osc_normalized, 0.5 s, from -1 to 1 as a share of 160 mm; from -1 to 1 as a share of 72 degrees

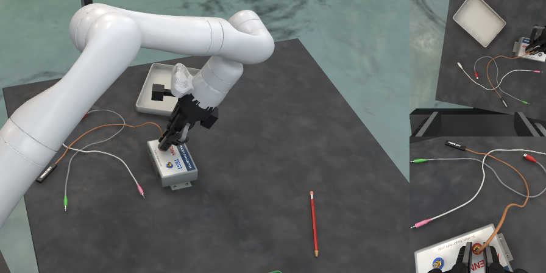R 552 -170 911, -43 26 -86, 51 86 0, 15. L 458 39 1180, 0 0 -100, 0 -100 0, 85. Camera 36 -1129 1903, 40 63 -67, 86 -51 4

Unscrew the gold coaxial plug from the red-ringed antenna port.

[-0.033, -0.025, -0.001, -0.001, -0.001, -0.402, 0.66, 0.000, 0.000, 0.000, 0.000, 0.000, 0.000, -1.00]
